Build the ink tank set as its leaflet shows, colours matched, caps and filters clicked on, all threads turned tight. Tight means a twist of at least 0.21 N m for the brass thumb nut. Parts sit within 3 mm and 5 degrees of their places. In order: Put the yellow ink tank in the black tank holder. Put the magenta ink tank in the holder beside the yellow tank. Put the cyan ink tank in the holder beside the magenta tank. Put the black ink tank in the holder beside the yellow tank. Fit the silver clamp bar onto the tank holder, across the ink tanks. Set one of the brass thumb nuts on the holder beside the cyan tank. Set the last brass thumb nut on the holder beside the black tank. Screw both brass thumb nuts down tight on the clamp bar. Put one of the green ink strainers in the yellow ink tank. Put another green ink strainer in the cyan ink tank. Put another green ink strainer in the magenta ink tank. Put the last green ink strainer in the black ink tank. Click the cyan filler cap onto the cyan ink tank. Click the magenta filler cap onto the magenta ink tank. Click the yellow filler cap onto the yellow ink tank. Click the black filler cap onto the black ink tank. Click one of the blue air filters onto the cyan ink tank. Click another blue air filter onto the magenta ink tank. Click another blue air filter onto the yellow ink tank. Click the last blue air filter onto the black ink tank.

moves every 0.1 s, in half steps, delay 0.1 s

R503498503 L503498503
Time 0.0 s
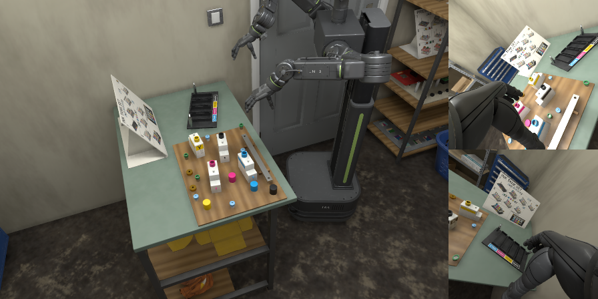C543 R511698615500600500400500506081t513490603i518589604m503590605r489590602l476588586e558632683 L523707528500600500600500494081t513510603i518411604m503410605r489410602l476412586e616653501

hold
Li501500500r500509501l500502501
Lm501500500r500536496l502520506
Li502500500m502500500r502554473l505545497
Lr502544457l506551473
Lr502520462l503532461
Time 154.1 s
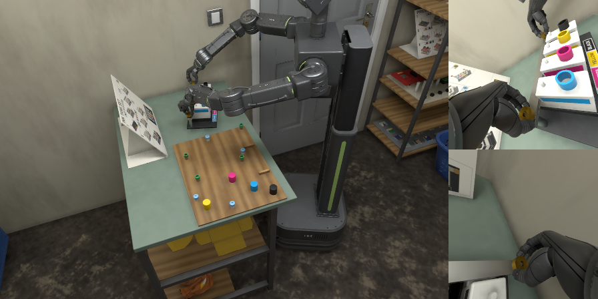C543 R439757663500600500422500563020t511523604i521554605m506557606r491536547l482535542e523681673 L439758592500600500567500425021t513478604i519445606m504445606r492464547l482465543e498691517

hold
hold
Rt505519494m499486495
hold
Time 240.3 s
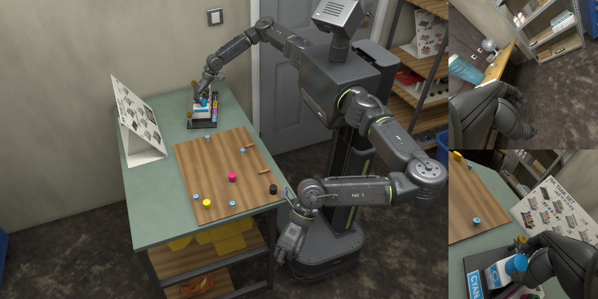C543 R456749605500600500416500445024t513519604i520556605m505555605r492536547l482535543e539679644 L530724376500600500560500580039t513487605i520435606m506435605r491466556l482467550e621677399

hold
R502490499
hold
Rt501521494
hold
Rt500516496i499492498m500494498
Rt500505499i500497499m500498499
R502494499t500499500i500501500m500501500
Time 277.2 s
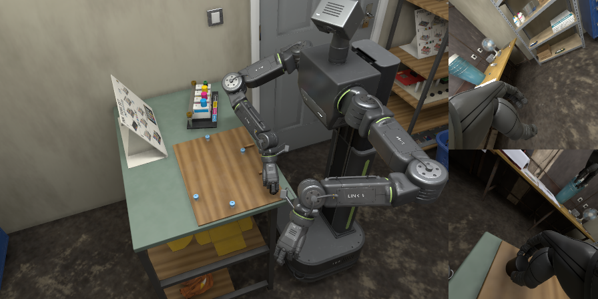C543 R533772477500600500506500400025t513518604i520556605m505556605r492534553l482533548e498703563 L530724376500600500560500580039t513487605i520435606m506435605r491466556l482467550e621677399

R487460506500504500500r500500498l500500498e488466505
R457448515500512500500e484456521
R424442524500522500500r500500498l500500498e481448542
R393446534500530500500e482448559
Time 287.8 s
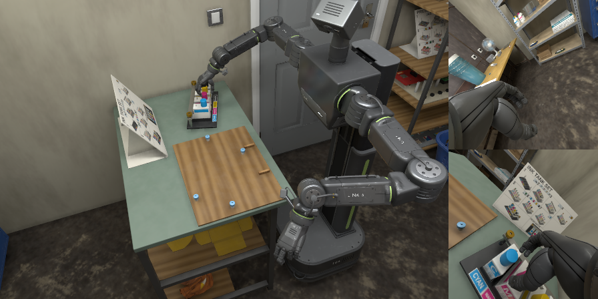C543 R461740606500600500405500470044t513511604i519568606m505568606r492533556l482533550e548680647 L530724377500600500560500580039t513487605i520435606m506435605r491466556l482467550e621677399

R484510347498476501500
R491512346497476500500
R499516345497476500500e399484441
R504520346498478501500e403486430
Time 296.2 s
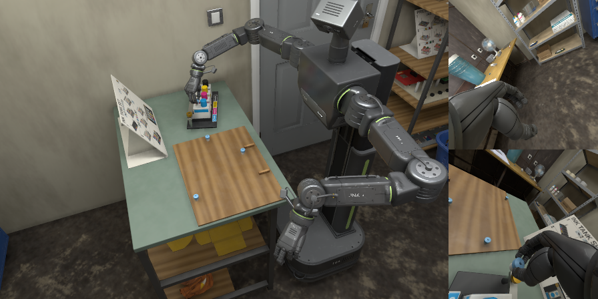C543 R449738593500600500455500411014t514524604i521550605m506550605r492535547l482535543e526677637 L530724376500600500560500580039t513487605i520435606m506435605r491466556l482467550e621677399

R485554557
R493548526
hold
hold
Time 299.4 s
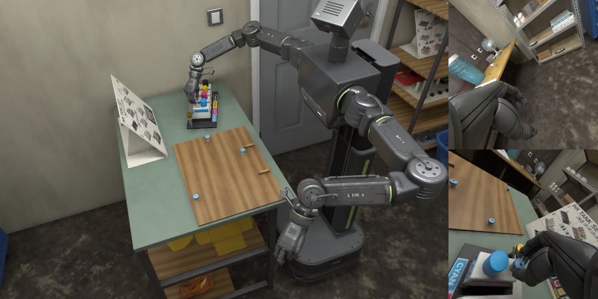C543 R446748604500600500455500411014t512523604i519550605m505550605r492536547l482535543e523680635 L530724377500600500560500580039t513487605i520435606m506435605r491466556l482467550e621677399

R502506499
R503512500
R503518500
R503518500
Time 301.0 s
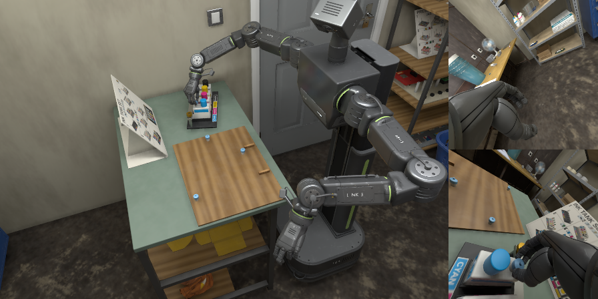C543 R446750604500600500455500411014t513523604i521549605m505549605r492536547l482535543e523680635 L530724377500600500560500580039t513487605i520435606m506435605r491466556l482467550e621677399

hold
R503490497t501512497i498494498m500494497
R503492497t501500500i500499500m500499500
Rt500499500i500501500m500501500
R504492499t500499500i500502500m500502500
R503488500t500499500i500503500m500502500
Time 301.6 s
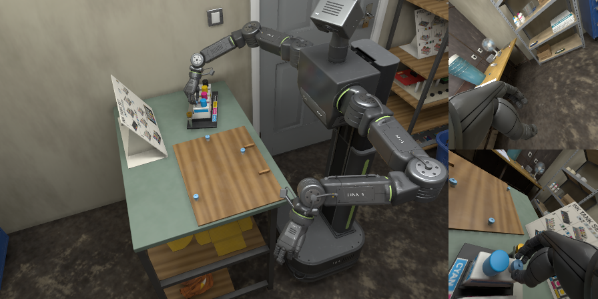C543 R446749604500600499455500411018t513520605i521550605m506551606r492536547l482535543e523680635 L530724377500600500560500580039t513487605i520435606m506435605r491466556l482467550e621677399

R502480499t500498500i500503500m500503500
R501460489t500493500i500510500m500510500r500500501l500500502
R503444469500504500500t500489500i500515500m500515500r500498505l500499503
R505452431500508500500t500492500i499513500l500498505
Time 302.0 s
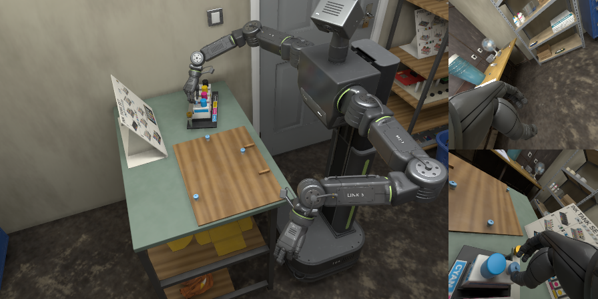C543 R446745603500600500455500411029t513516605i521557606m506558606r492535548l482535544e524679635 L530724377500600500560500580039t513487605i520435606m506435605r491466556l482467550e621677399

R508474394500512500500t500497500r500499503e488484492 Le497502500
R508498366500514500500r500500502l500500502e473486481
R509514355500516500500r500500502l501500501e463488468
R508520350498516501500l501500501e454488460
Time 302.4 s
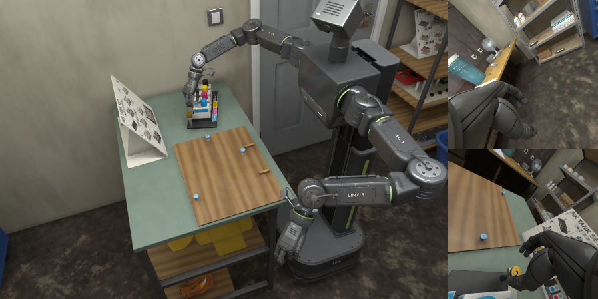C543 R447742588500600500450500414044t513511605i520567606m506567606r492534553l482533548e523677635 L530724377500600500560500580039t513487605i520435606m506435605r491466556l482467550e621677399

R508524350498516501500r500500502l500500501
R511524350498516501500r500500502l500500502
R511524350498516501500
R511524350498516501500
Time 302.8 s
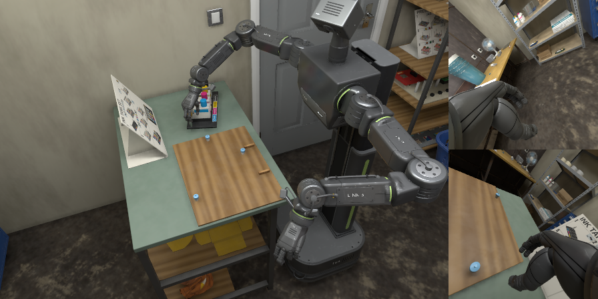C543 R448746565500600501442501418044t513511605i520568606m506567606r492534555l482533550e516675628 L530724376500600500560500580039t513487605i520435606m506435605r491466556l482467550e621677399

R510524349498516501500
R510526349497518500500
R508526350497518500500
R508526350498518501500
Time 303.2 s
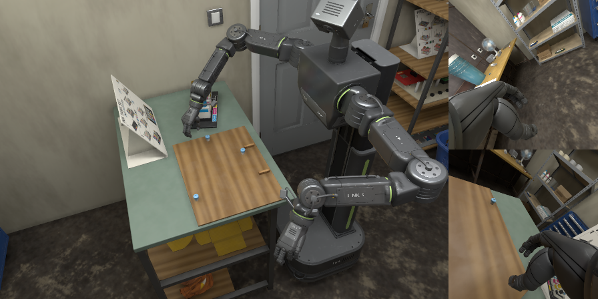C543 R449750542501600500435501424044t513511605i520568606m506567606r492534555l482533550e505673615 L530724376500600500560500580039t513487605i520435606m506435605r491466556l482467550e621677399

R509526352498518501500
R509526352498518501500
R508526350498518501500
R508526350498518501500e471536365
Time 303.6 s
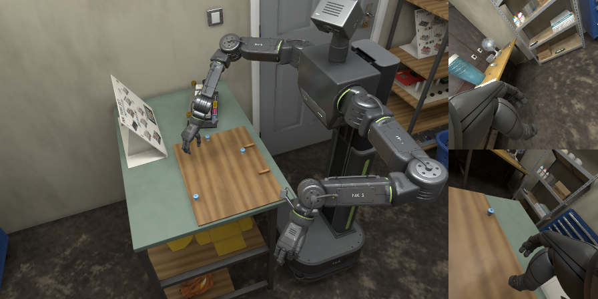C543 R450754519501600500429501430044t513511605i520568606m506567606r492534556l482533550e497676598 L530724376500600500560500580039t513487605i520435606m506435605r491466556l482467550e621677399

R508526350498518501500e481536362
R508526353498518501500e491534354
R508526353498518501500
R508524356500518503500
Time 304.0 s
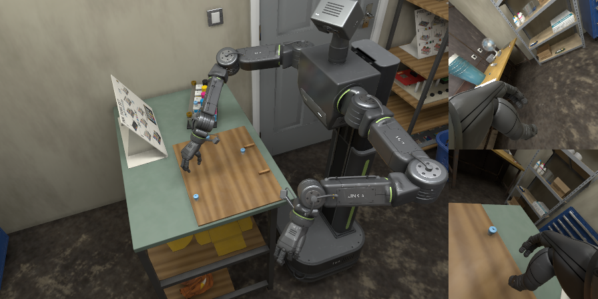C543 R451758496501600500423501437044t513511605i520568606m506567606r492534556l482533550e493682578 L530724376500600500560500580039t513487605i520435606m506435605r491466556l482467550e621677399

R507524361500516503500
R507530387498514501500
R506532414498512501500
R505526449
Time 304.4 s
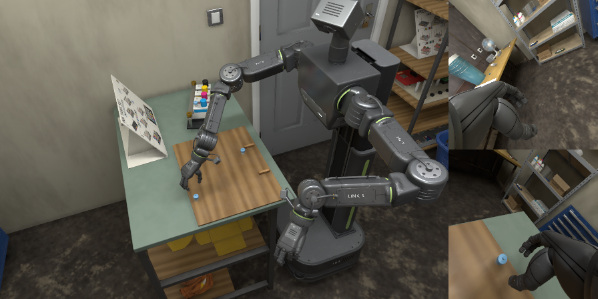C543 R452762475501600500418500443044t513511605i520568606m506567606r492534556l482533550e496688556 L530724376500600500560500580039t513487605i520435606m506435605r491466556l482467550e621677399

hold
hold
hold
R501500504500500500500
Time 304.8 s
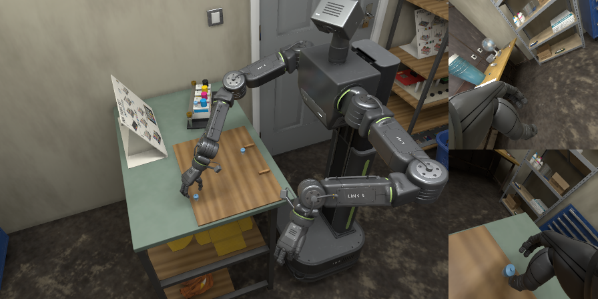C543 R452765470500600500417500445044t513511605i520568606m506567606r492534556l482533550e499692548 L530724376500600500560500580039t513487605i520435606m506435605r491466556l482467550e621677399

hold
R503498503
R503500503t500503500i500497500m500497500
R505516506t500505500i500495500m500494500
R509532508t500505500i500495500
R509542508t500505500i500494500m500494500
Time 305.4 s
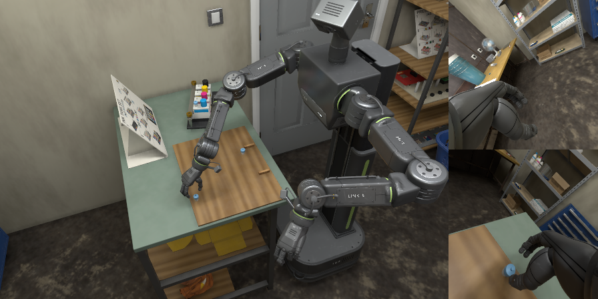C543 R452765470500600500417500445039t513513605i520565606m506565606r492534556l482533550e499693548 L530724376500600500560500580039t513487605i520435606m506435605r491466556l482467550e621677399

R507540505t500504500i500494500m500494500
R504528502t500504500i500494500m500494500
Rt500504500i500494500m500494500
Rt500505500i500494500m500494500
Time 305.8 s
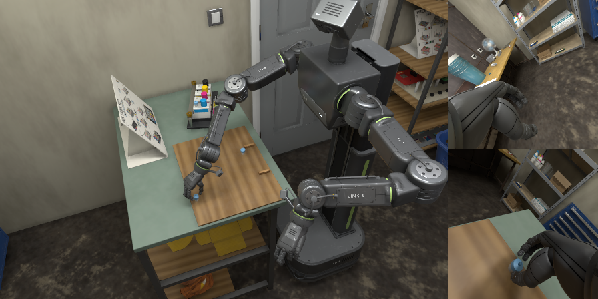C543 R453772471500600500417500445027t513518605i520558606m506557606r492534556l482533550e501696547 L530724376500600500560500580039t513487605i520435606m506435605r491466556l482467550e621677399

R501500504t500505500i500494500m500494500
Rt500505500i500494500m500494500
Rt500500499i500494499m500499499
Rt500507498i499497499m499496498
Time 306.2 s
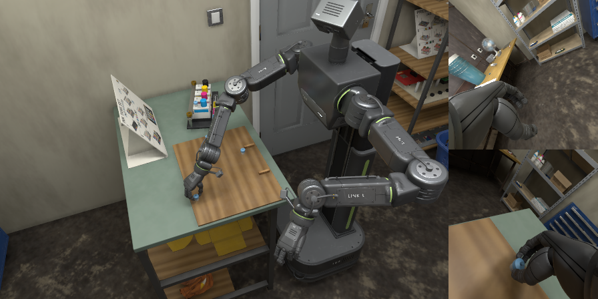C543 R453773471500600500417500445017t513522605i520551606m506552606r492534556l482533550e501697547 L530724376500600500560500580039t513487605i520435606m506435605r491466556l482467550e621677399

Rt501517495i499494497m499493496r500500498l500500498
R503498503t502521494i498494497m499492496l501500498
Rt502518494i499493497r500500497
Ri498492497m500491496l501500498
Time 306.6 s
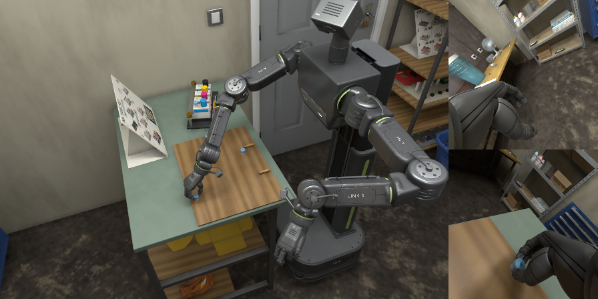C543 R453773471500600500417500445015t513523604i520550605m505551605r492534554l482533549e501697547 L530724376500600500560500580039t513487605i520435606m506435605r491466556l482467550e621677399

Rt501517495r500500498
Rr500500498l500500498
hold
Rr500500498l500500498
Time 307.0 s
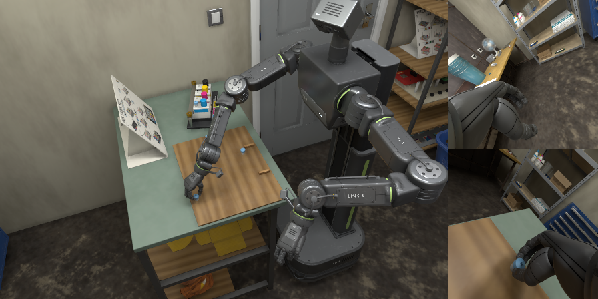C543 R453773471500600500417500445015t513524604i520551605m505551605r492534552l483533547e501697547 L530724376500600500560500580039t513487605i520435606m506435605r491466556l482467550e621677399

R501498504
Rr500500498l500501498
hold
R503498503
Rr500501499l500501499
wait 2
R502478509e492480506
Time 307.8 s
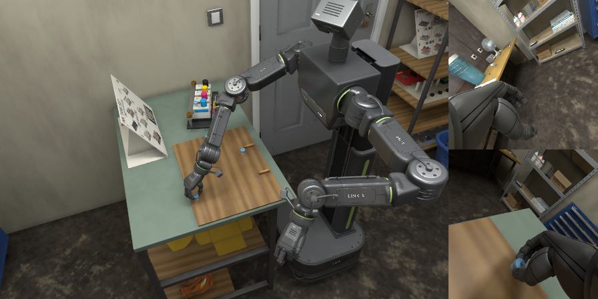C543 R453773471500600500417500445015t513523604i519551605m505551605r492534548l482535543e501697547 L530724376500600500560500580039t513487605i520435606m506435605r491466556l482467550e621677399

R501460517r499501499
R500446550500498500500
R498446582500496500500
R496450618500494500500t502519494i499490497m499490496r500501499e465448623
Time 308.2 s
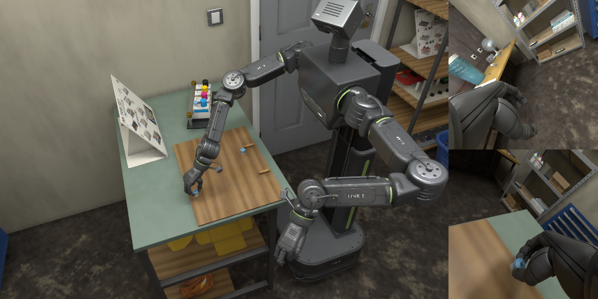C543 R453767474500600500417500445015t513523604i519551605m505551605r491535547l482535543e498693550 L530724376500600500560500580039t513487605i520435606m506435605r491466556l482467550e621677399

R496456636500492500500t502522492i499489496m499489495e472450635
R495460647499492498500t502524491i498488496m499488495e483454642
R496462652500492497500e494458640
R497462653500492497500e507458643
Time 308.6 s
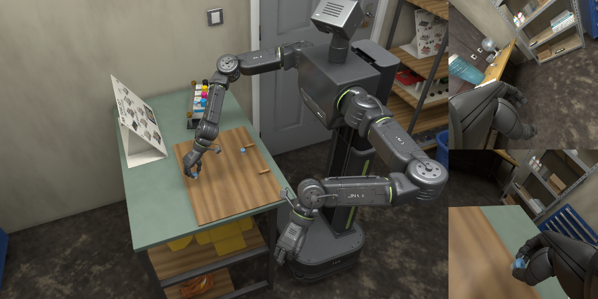C543 R452761494499600499419499442014t513524604i520550605m504551605r491536547l482535543e494685570 L530724376500600500560500580039t513487605i520435606m506435605r491466556l482467550e621677399

R497462653502492499500e516460635
R496462654502492499500e525458633
R496462654502492499500e538460627
R496464654500492497500e544464622
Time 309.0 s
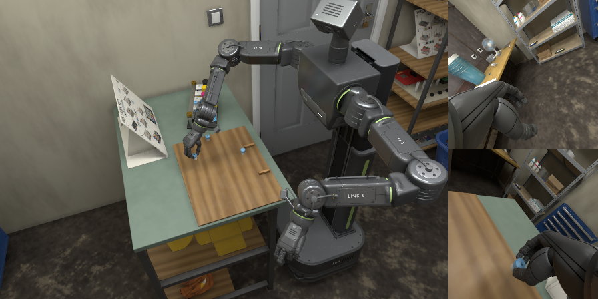C543 R451755517499600500421499438014t513524604i520550605m504551606r491536547l482535543e495679592 L530724376500600500560500580039t513487605i520435606m506435605r491466556l482467550e621677399

R496464654500492497500e550466617 Le496496498
R495464653499492498500
R495464653500494500500e567492611
R495464653500494500500 Le497502500
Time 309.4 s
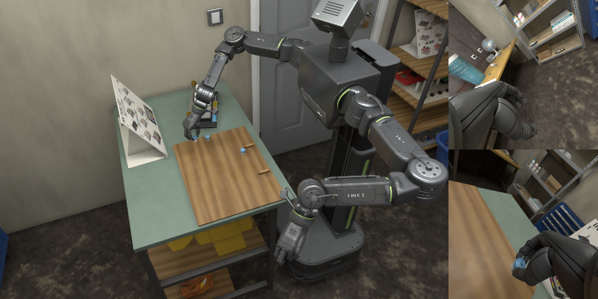C543 R450749540500600500424500435014t513524604i520550605m504551606r491536547l482535543e503674611 L530724376500600500560500580039t513487605i520435606m506435605r491466556l482467550e621677399

R495464653500492500500
R495464653500492500500
R495462650500492500500
R496462652502492499500
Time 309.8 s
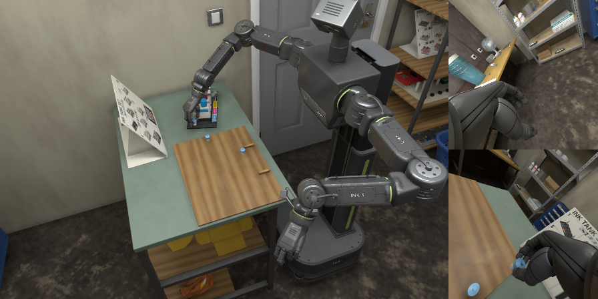C543 R448744563499600499426499432014t513524604i520550605m504551606r491536547l482535543e514674627 L530724376500600500560500580039t513487605i520435606m506435605r491466556l482467550e621677399

R496464652502492499500
R496466652500492500500
R495470653500492500500
R495478653500492500500
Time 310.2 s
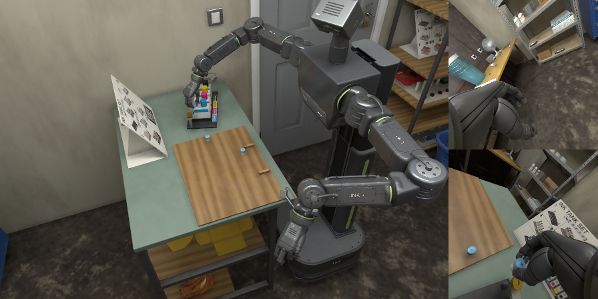C543 R447739586500600500429500429014t513524604i520550605m504551606r491536547l482535543e525676636 L530724376500600500560500580039t513487605i520435606m506435605r491466556l482467550e621677399

R495488653500492500500
R495504647500492500500
R496522636500492500500t501522492i498488495m500487494
R498542603
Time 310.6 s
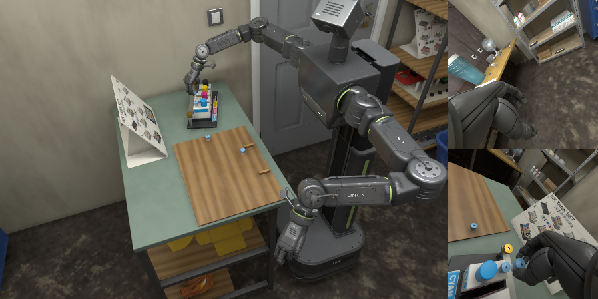C543 R446737609500600499432500426014t513524604i520550605m504551606r491536547l482535543e531677640 L530724377500600500560500580039t513487605i520435606m506435605r491466556l482467550e621677399

R500554565
R501546533e485502492 Le498500501
hold
R501510504t501519493i498490496m501489495
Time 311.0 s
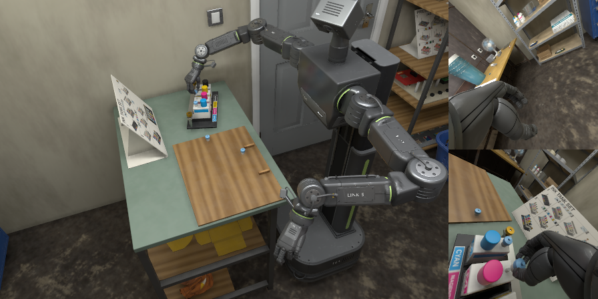C543 R446745620500600499434499425014t512524604i520550605m504551606r491536547l482535543e530679639 L530724377500600500560500580039t513487605i520435606m506435605r491466556l482467550e621677399

Rt501516495i498492497m501491496
hold
hold
hold
hold
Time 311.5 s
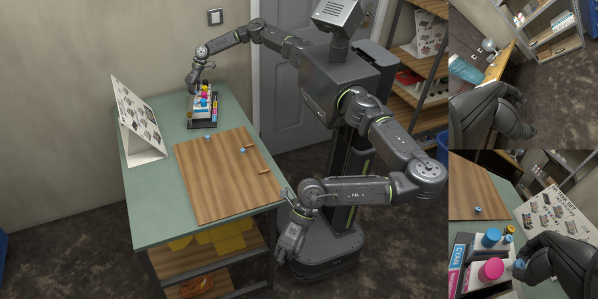C543 R446746620500600499434500425015t512523604i519550605m505551606r491536547l482535543e529678639 L530724377500600500560500580039t513487605i520435606m506435605r491466556l482467550e621677399

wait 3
R503504497
R503508495
R505514493
R503516495
R503514497
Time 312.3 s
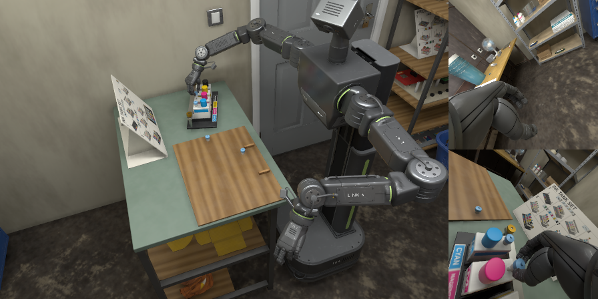C543 R446747619500600499434500425015t512523604i519550605m505551606r491536547l482535543e529678639 L530724377500600500560500580039t513487605i520435606m506435605r491466556l482467550e621677399

R503512500
R503510500t502518494
Rt502521493i499490496m500490495
Rt503523492i499489496m500489495
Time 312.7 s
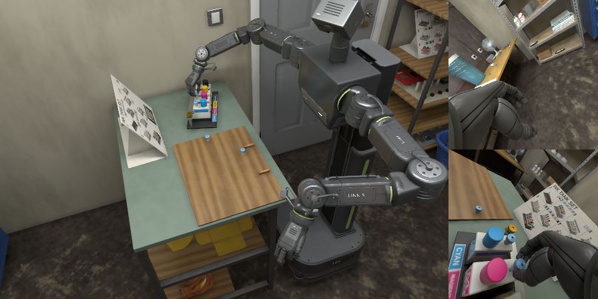C543 R446748619500600499434499425014t511523604i519550605m505551606r491536547l482535543e529679639 L530724376500600500560500580039t513487605i520435606m506435605r491466556l482467550e621677399

Rt503524492m499488495
hold
hold
R501506502
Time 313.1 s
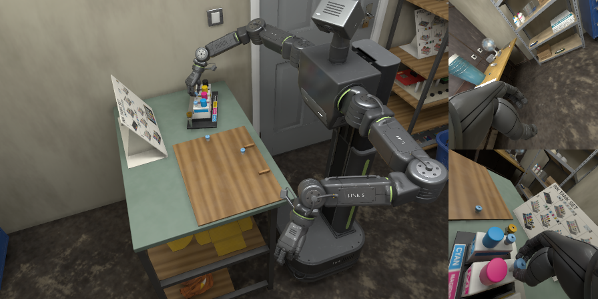C543 R446748619500600499434500425014t511524604i520549605m505551606r491536547l482535543e529679639 L530724376500600500560500580039t513487605i520435606m506435605r491466556l482467550e621677399

R498504501
Rt505523492m500487494
R499504498
R503504497
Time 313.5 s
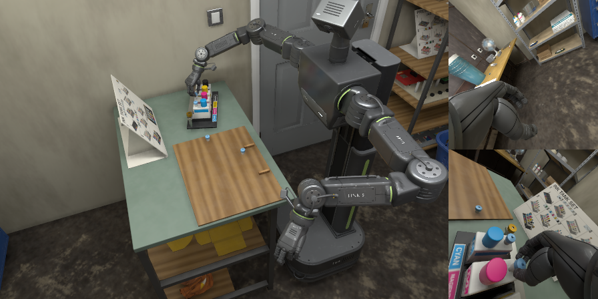C543 R446748619500600500434500425014t511524604i520549605m504551606r491536547l482535543e528679638 L530724376500600500560500580039t513487605i520435606m506435605r491466556l482467550e621677399

R505504496
R506504498
hold
R506504501
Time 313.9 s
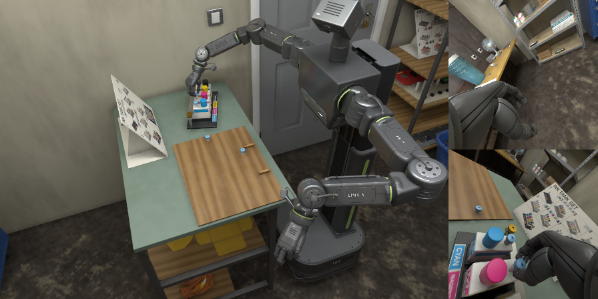C543 R446748619500600500434500425014t512524604i520549605m504551606r491536547l482535543e529679639 L530724377500600500560500580039t513487605i520435606m506435605r491466556l482467550e621677399

R505504503
hold
R504506505
Ri497489495
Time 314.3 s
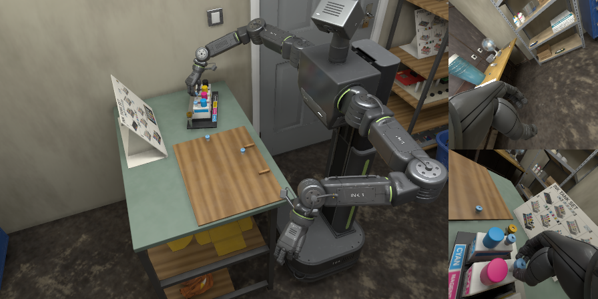C543 R446748619500600500434500425014t512524604i520549605m504551606r491536547l482535543e529679639 L530724376500600500560500580039t513487605i520435606m506435605r491466556l482467550e621677399

R501506504
R500504503
R497504503
R498504501
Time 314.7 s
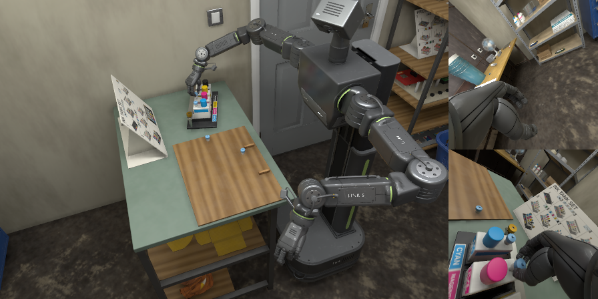C543 R446748619500600499434499425014t512524604i519549605m504551606r491536547l482535543e529679639 L530724376500600500560500580039t513487605i520435606m506435605r491466556l482467550e621677399

R499506498
R502508499
R504508499
R504510499
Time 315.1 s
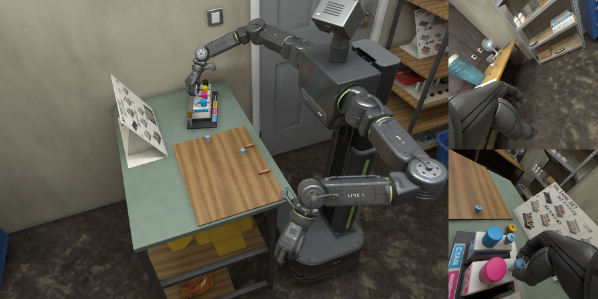C543 R446748619500600499434500425014t513524604i519549605m504550606r491536547l482535543e528679638 L530724376500600500560500580039t513487605i520435606m506435605r491466556l482467550e621677399

hold
hold
hold
R503496500
